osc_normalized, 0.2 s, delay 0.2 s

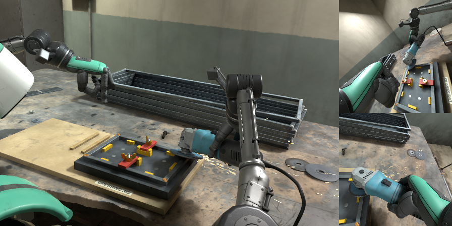R 671 -209 129, -20 37 -91, 92 -26 -31, 36, tips 19 23 123, 19 78 125, 3 69 125, -12 66 121, -28 79 109. L 583 111 215, 24 -24 -94, -69 64 -34, 0, tips 21 -44 80, 18 -45 124, 6 -44 74, -10 -40 66, -23 -38 60. Base. Camera 6 -509 500, 77 53 -35, 59 -80 7

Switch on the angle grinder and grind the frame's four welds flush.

[-0.014, 0.004, -0.002, -0.012, 0.002, 0.000, 0.56, 0.000, 0.000, 0.000, 0.002, -0.007, -0.001, 0.000, 0.000, 0.000, 0.000, 0.000, 0.000, 0.000, 0.000, 0.000, 0.000, 0.000, 0.000, 0.000, 0.000, 0.000, 1.00, 0.000, 0.000, 0.000, 0.000, 0.000, 0.000, 0.000, 0.000, 0.000, 0.000, 0.000, 0.000, 0.000, 0.000, 0.000, 0.000, 0.000, 0.000]
